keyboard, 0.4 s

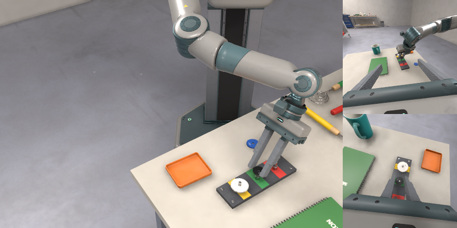R 201 787 657, -40 87 -30, -61 0 79, 31. L 488 607 715, -88 41 -23, -31 -14 94, 128. Camera 846, -3 66 75, 100 4 0

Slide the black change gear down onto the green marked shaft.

R> a1 f4 x30
